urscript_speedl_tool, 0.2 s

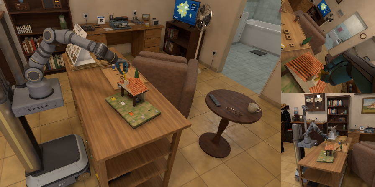R -86 502 930, 23 97 0, 71 -16 69, 5, tips 13 30 105, 18 47 106, 3 47 106. Base. Camera 752, 2 58 82, 100 -4 0

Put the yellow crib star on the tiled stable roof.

speedl(in_tool([-0.029, 0.031, 0.012, 0.49, 0.53, 0.00]), a=5)
rq_move(255)
set_thumb([0.000, 0.000, 0.000])
set_index([0.000, 0.000, 0.000])
set_middle([0.000, 0.000, 0.000])
set_base([0.000, 0.000, 0.00])
